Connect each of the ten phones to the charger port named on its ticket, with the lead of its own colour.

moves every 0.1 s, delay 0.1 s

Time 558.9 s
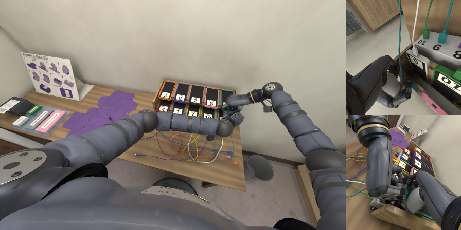C555 R581631347489599497404490527000t517536605i519556608m506545563r490543556l478542551e618588268 L582628346511527596412458522000t518458604i520449606m506455562r490457556l478458551e478596311 E514555

hold
R501502502
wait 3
L496502520
L496502521
L495502523
hold
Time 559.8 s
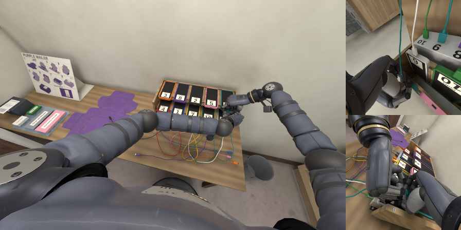C555 R581631347489599497404490527000t517536605i519556608m506545563r490543556l478542551e618588269 L582628346511527596412458522000t518458603i520449605m506455562r490457556l478458551e478596311 E514555

L495502523t502483490
R501502502
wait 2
L495502516t502486493i503514492m500500501l500500501
R501501501 L496501509t500500501i500499500m500499504r500502504l501501503
L497501502t497517504i497481502m500501508r500503508l501502507
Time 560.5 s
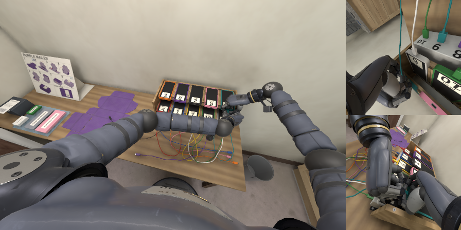C555 R581631347489599497404490527000t517536605i519556608m506545563r490543556l478542551e618588269 L581628346511527596412458522000t518458603i520449605m506455563r490457556l478458551e477596312 E514555

R501500500 L497500496t497523505i497475503m500501509r500501505l500502505
L499500494t497524503i497475502r500500503
R500499500 L502500493t499513501i497478501m500501504r500500502l500500502
Lt501504499i498485499m500500502
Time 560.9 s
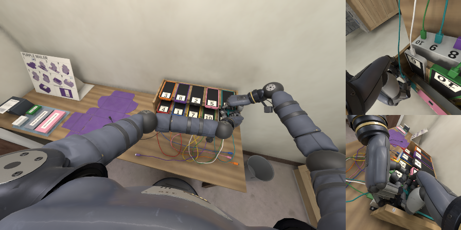C555 R581631346489599497404490527000t518536605i519556608m506545563r490543556l478542551e619588267 L580628344509527596412457520026t515482608i517426607m506456573r490459563l478461557e478597310 E514555

Li498489499m500500501r500500502
R502500500t503518490i505481486 L506499497i498491499r500500502l501500501
hold
Li498493500
R502500500t502514493i503485490
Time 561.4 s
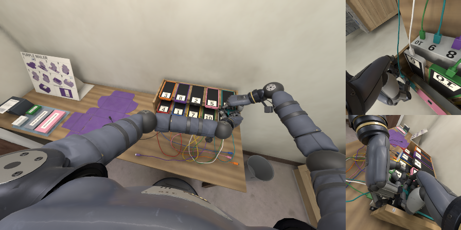C555 R582631346489599497404490527000t518536605i519556608m506545563r490543556l478542551e619588266 L580628344509527596412457520030t516484607i516421607m506456574r490459566l479461559e477597310 E514555

R501500500t501505498i501494497 L506499497
Rt500499500i500501500 Li498494501
Rt500498500i499502500
Rt501497501i500503500
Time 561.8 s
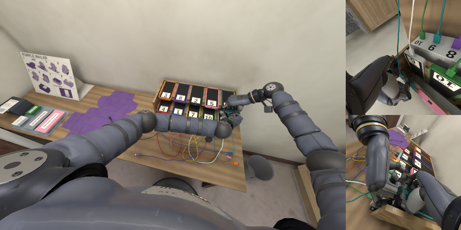C555 R581631346489599497404490527002t518535606i518558609m506545563r490543556l478542551e619588267 L579628344509527596412457521030t516484607i516421607m506456574r490459566l479461559e477597310 E514555

Rt501496500i500503499 Li498495501
Rt500492501i499509499m500499505r500498503l501499504
Rt499496500i499507500m500500506r500499503l500499503 Li498496500
Rt499497500m500500506r500498506l501498506
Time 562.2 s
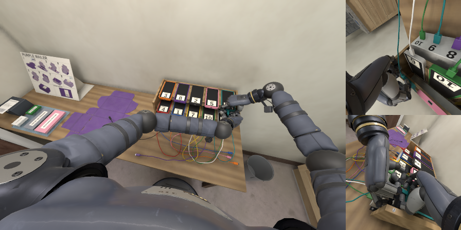C555 R581631346489599497404490527010t518529606i518565608m506544566r490542558l478541553e619587267 L579628344509527596412457521030t516484607i516421608m506456574r490459566l479461559e477597310 E514555

Rm500500506r500499504l500500503
Rt499498501l500500503 Li498496500
Rm500500503r500500502l500500502 L505498494
Rt498497501r500500502 L504497491i498496500
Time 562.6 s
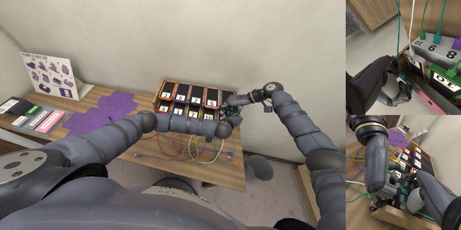C555 R581631346489599497404490527012t518528606i517567608m506544573r490541563l478540557e619588267 L580628344509527596412457521030t516484607i516422608m506456574r490459566l479461559e477597310 E514555

Rm500500501r500500502 L502496487
Rr500500502l501500501 L499496484i498497500
R503497500 L497497485e498501500
R502494499t499496501l501499501 L496498489i500503499
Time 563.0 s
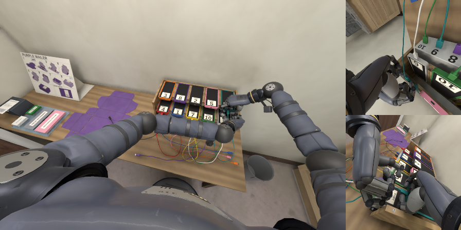C555 R581631346489599497404490527012t517529606i517567608m506544574r490541565l478540559e619588267 L579627339510527596412457521031t516484607i515418608m506456574r490459566l479461559e476598309 E514555

R502491499 L498498494i501504499
R503490497e506493498
R507484495 Li500502500
R511481493t500497500
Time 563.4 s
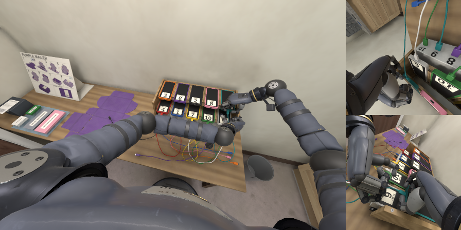C555 R581628345489599497404490527013t517527607i517567608m506544574r490541566l479539560e620586266 L578627336509527596412458520030t516484607i516422607m506456574r490459566l479461559e476598309 E514555

R511481494t501500500
R508486495500500500500t501502500
R504492497
hold
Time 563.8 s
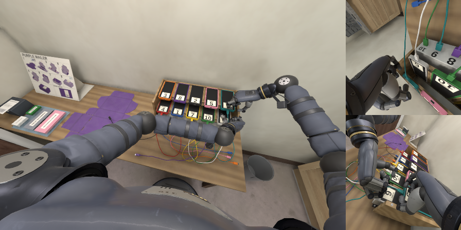C555 R585620343489599497404490527014t517526607i517567608m506544574r490541566l479539560e623583264 L578627336509527596412458520029t516484607i516423607m506456574r490459566l479461559e476598309 E514555

hold
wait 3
L499499499
hold
hold
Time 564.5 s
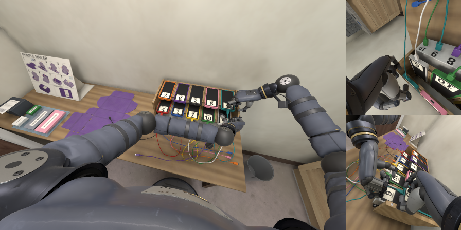C555 R585620343489599497404490527013t517527607i517567608m506544574r490541566l479539560e623583264 L578626336509527596412458520029t516484607i516423607m506456574r490459566l479461559e476598309 E514555

hold
R499500492500503500500t500501499i500498499 L494496495t501492499i501508500
R499501483500507500500t500507497i501492497m500500498r500500498l500501498 L487492490t501488499i501512500
R499502472501511499500t500502499i500497499m500500501r500499500l500501500 L477488485t501489500i501512501
R498502463501515499500t501508497i502492497m500500498r500500499l500500498 L468487485t501493500i501505500
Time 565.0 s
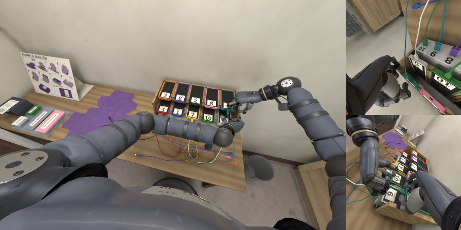C555 R585620339489599497406490532010t517529606i518564607m506544573r490541565l479539559e626583259 L575625334509527596412458520019t517477606i517430608m506456574r490459566l479461559e473599309 E514555

R497502458500517500500t500498501i499503501m500500501r500500501l500500501 L459490491500500500500i500504500
R496503457500518500500m500500501 L453493499t500497500i500503500
R497506461500518499500l500500501 L450495505t499502499i501507498m500500499r500500499
R498509466500518499500i500501501 L448497507t500501500i500501500m500500501r500501500e450494507
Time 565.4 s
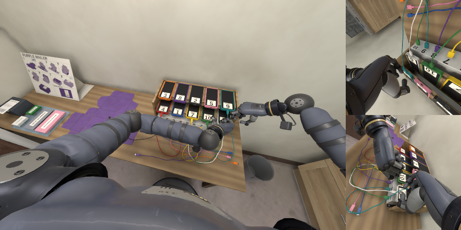C555 R584621323490599501416491553008t518531605i518563607m506543574r490540565l479539559e635581238 L559620330510527596412458521008t518469606i518437608m506456574r490459566l479461559e459600313 E514555

R499512471500518500500 L448497507t501498498i501504498m501500500
R500515475500518500500 L449497507t501489496i501509496m500500497r500500497l500500498
R502517478500518499500 L449497507t500499501i500498501m499500500r500499500l500500501
R503518481500518499500 L449497507i499495502m499500501r500500501l500500501
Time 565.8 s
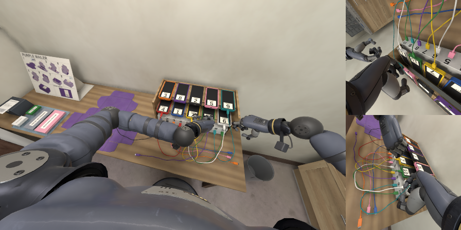C555 R584626311491600504433492574010t517529606i518565608m506543574r490540566l479539559e640573221 L537619333510527596412458521001t518466604i519443606m507457573r490460565l479461559e437597314 E514555

R503520483500518499500 L449496507m500500502
R503521485500518499500 L449496507e446477487
R504522486500518499500 L450497507e446473484
R504522487500518499500 L450497507
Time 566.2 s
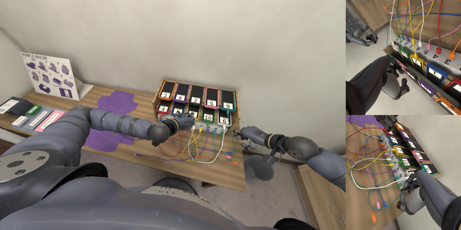C555 R586633304494600505451492587010t517529606i518565608m506543574r490540566l479539559e640568213 L518618335510527596412458521006t518468607i518438608m506457574r490460566l479461560e413589309 E514555

R504522487500519499500 L449497506
R503523486500519499500e496511490 L449496506
R503523484501519499500 L449497506
R503524483501518499500 L450497507
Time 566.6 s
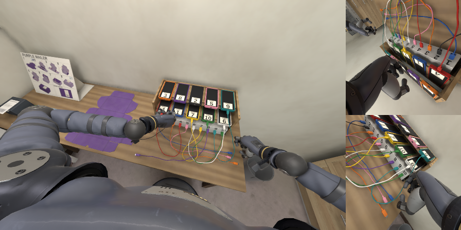C555 R588644297497600507479493598010t517529606i518565608m506543574r490540566l479539559e639571209 L494616338510527596412458521006t518468607i518438608m506457574r490460566l479461560e391577298 E514555

R503526482500518499500 L450497507
R503526481499517499500 L451496507
R502525480500516499500 L455497506
R501523481500514499500 L461498505
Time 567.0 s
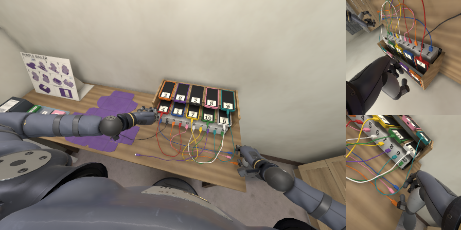C555 R589655290500600507505493600010t517529606i518565608m506543574r490540566l479539559e635579203 L473614340510527596412458521006t518468607i518438608m506457574r490460566l479461560e376561281 E514555

R501518485500511499500 L469498504
R501513490499508499500 L477499503
R500507495 L487500502
hold
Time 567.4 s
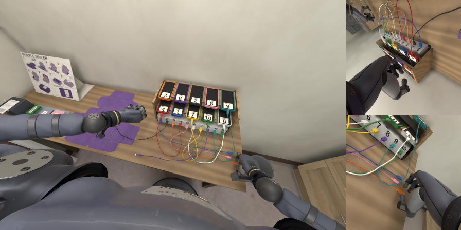C555 R589663283502600507522493597010t517529606i518565608m506543574r490540566l479539559e630585197 L459614342509527596412458521006t518468607i518438608m506457574r490460566l479461560e372550271 E514555

R500500500
hold
hold
hold
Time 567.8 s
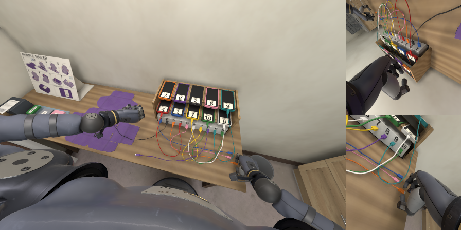C555 R589663283502600506523493597010t517529606i518565608m506543574r490540566l479539559e629586197 L458614342509527596412458520006t518468607i518438608m506457574r490460566l479461560e371549270 E514555

R502503505
R504507510501499501500
R504512511
R504514509500499500500
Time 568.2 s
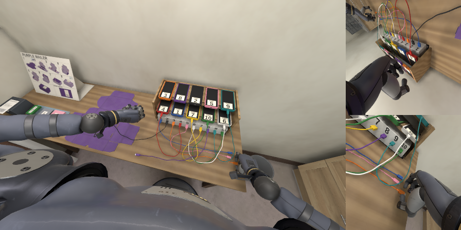C555 R590665285501600507522493597010t517529606i518565608m506543574r490540566l479539559e629587198 L458614342509527596412458520006t518468607i518438608m506457574r490460566l479461560e371549270 E514555

R502513505500499500500
R501510502
R500508500
R500507500
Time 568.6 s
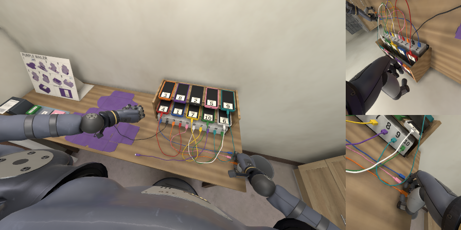C555 R591671287501600507521493598010t517529606i518565608m506543574r490540566l479539559e627591198 L458614342509527596412458520006t518468607i518438608m506457574r490460566l479461560e371549270 E514555

hold
R500502499t500500501
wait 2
Rt500503501i500496500
Rt500504501i500495500
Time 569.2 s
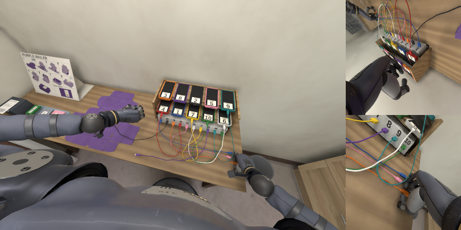C555 R591672287501600507521493598009t517530605i518565608m506543574r490540566l479539559e627592198 L458614342509527596412458520006t518468607i518438608m506457574r490460566l479461560e372549270 E514555

Ri500495500
Ri501495500
R501502501t501502501i501495500
Rt500501501i500499500
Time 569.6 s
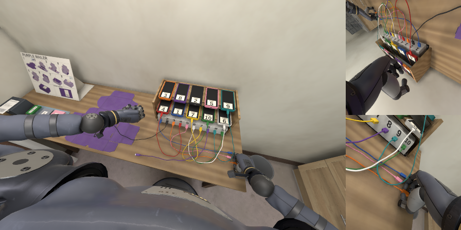C555 R591671287501600507521493598002t517534606i518559608m506543574r490540566l479539559e627592198 L458614342509527596412458520006t518468607i518438608m506457574r490460566l479461560e372549270 E514555

Rt500501499i500497498m500500499
Rt501503498i501495497m500500497r500500497l500500497
Rt501503499i501495498l501500497
Rm500500497r500500497
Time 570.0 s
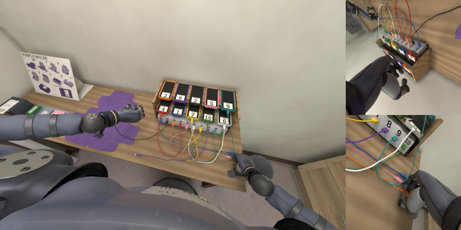C555 R591672287501600507521493598001t517534605i519557608m506543572r490540564l478539558e627592198 L458614342509527596412458520006t518468607i518438608m506457574r490460566l479461560e371549270 E514555

Rm500500497r500500497l501501498
Rm500500497l500500498
Rm500500497r500500497l500500498
Rm500500497l500500498
